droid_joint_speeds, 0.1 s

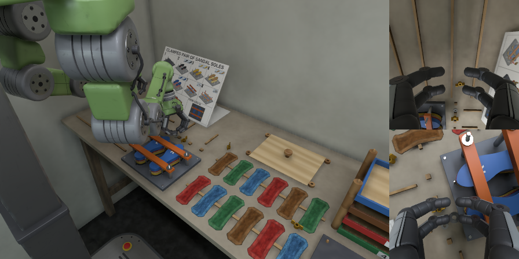R joints -38 7 39 52 107 148 -10, 436 11 71, -9 -32 -94, -96 28 -1, 7, tips 18 -13 129, 18 10 127, -18 15 130, -18 -16 130. L joints 19 -17 70 53 130 134 -69, 470 332 124, 0 0 -100, 100 0 0, 31, tips 19 23 131, 18 -23 130, -18 -23 130, -18 23 131. Torso joints 775. Base. Camera -138 -621 709, 59 55 -59, 67 -74 -1

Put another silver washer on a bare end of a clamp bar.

[-0.61, -0.22, 0.41, -0.08, -0.30, 0.21, -0.38, 0.95, 0.000, 0.000, 0.000, 0.000, 0.000, 0.000, 0.000, 0.000, 0.000, 0.000, 0.000, 0.000, -0.01, 0.02, -0.01, -0.01, 0.00, 0.00, 0.01, 0.75, 0.000, 0.000, 0.000, 0.000, 0.000, 0.000, 0.000, 0.000, 0.000, 0.000, 0.000, 0.000, 0.000, 0.000, 0.000, 0.00]
